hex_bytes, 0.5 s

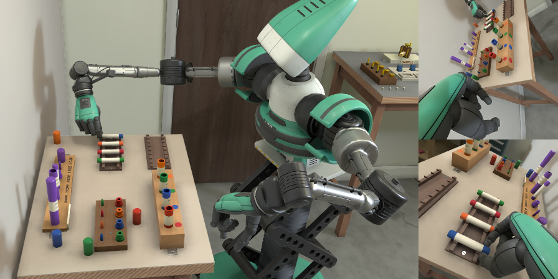R -293 820 1349, 26 97 5, 17 1 -98, 3, tips 16 33 123, 16 59 124, 6 44 69, -10 40 61, -21 40 55. L 103 656 714, -14 98 -11, 66 1 -75, 14, tips 15 -26 125, 15 -67 126, 6 -43 74, -10 -40 66, -22 -39 59. Base. Camera 843, 5 51 86, 100 -9 0

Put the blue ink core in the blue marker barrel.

8A685862B7E96FB7FAFEF7FF80C80180080080080280E7E48028187EC8008147EF800800800800800800DA7800800800800800800800800800800800800800800800800800800
